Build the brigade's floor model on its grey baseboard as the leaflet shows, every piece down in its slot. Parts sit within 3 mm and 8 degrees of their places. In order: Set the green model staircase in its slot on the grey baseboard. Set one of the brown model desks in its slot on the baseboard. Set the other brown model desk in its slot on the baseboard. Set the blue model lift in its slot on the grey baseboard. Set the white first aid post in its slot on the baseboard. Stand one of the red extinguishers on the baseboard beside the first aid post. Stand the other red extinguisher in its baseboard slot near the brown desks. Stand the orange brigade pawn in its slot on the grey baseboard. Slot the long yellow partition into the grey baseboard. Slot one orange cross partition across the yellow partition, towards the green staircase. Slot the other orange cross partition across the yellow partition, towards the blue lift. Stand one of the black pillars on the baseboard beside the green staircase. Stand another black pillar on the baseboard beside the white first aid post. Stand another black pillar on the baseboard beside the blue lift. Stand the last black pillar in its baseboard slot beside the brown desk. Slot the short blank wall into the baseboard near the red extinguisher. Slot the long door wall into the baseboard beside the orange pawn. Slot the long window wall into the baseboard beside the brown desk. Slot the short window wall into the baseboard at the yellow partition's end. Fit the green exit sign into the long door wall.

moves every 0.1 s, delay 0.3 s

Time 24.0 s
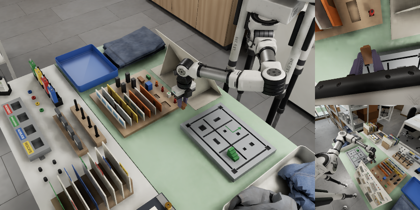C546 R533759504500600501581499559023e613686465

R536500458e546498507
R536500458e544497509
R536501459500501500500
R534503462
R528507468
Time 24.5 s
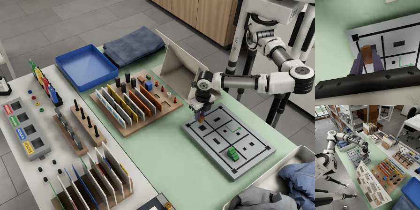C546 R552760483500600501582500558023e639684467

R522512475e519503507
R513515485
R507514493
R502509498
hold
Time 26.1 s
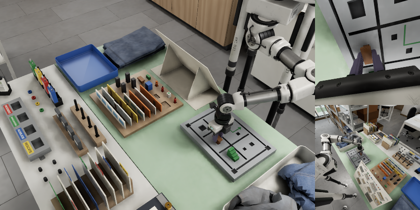C546 R569771463500600501582500557023e656690471

hold
hold
R500500500500500499511
hold
hold
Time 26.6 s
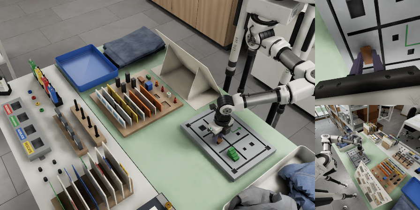C546 R569773463499600501582500557023e656691471

hold
hold
hold
hold
hold
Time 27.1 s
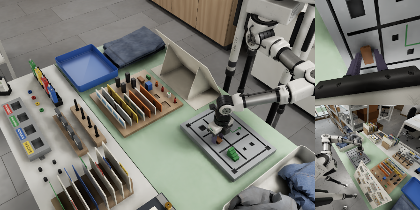C546 R569773463500600501582499557034e656691471

R499490501
R498479503e502487501
R491470511e496482499
R483469521e487484496
R473475532e478486493
R467484538e469493490
R464492542e463497489
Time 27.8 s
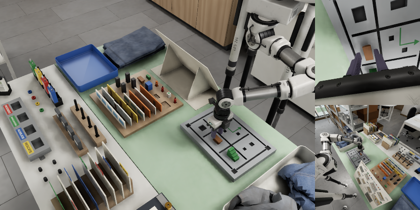C546 R567764466500600501582499557034e655687471

R464496543500499501507e457499491
R465500544e454501493
R464500543e453503494
R464500543501500500500e451503496
R464500543e449504499
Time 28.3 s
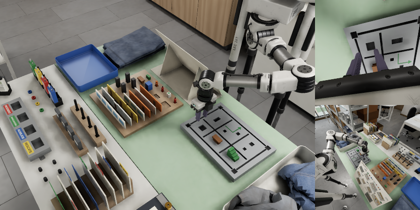C546 R550758486500600500582500558034e639683467

R464500543e446503503
R464500543e447502506
R464500543e448502509
R464500543e447504513
R464499543500499501500e449502516
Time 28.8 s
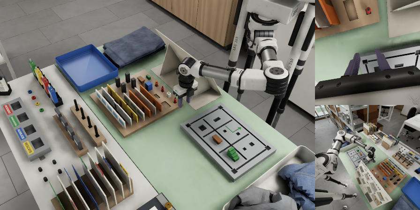C546 R531758508501600501582499558041e612684465

R464500543e449503520
R465500543e452504522
R465500543e451504527
R465500543e454504529
R464499543e457503531
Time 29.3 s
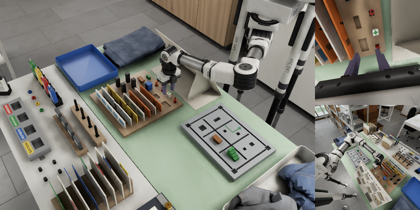C546 R513758530500600501581499559041e585686473

R464499543e459502534
R465500543500499500500e461503537
R466500542e464505538
R467500539e468506538
R472501534e475502534
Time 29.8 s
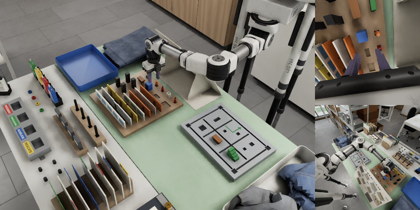C546 R494758552500600501581499559041e561687489

R478504528
R484506518
R490508511
R496507505
hold
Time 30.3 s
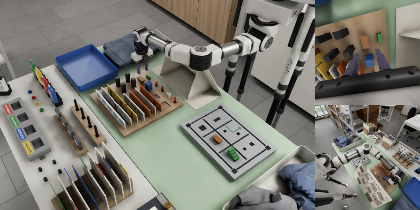C546 R480759570501600500581499559041e545690507

hold
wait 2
R499511498e500503499
R499522497e499507500
R499530498
R500531500
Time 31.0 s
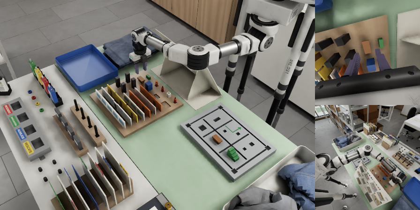C546 R478761572501600500581499559041e543691511

R500524500
R500518500
R500509500
R500504500
hold
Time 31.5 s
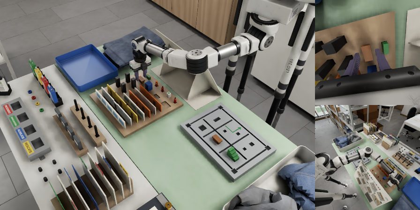C546 R478774571501600501581499559041e543698511

R500500499500500500460
hold
hold
hold
hold
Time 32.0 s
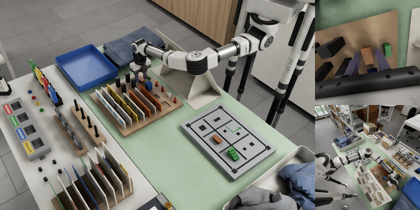C546 R478776571500600501581499559041e543699512

hold
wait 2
R500488500500499500500
R501476499500498500500e500485495
R505463494500494500500e505477489
R512458486500489500500e511474482
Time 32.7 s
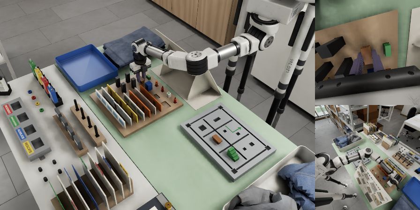C546 R478776571500600501581499559023e543699512

R520460474500484500500
R528470465500482499500
R532481458500481499500
R535491456501481499500e537491459
R536497454500481500500e541492460
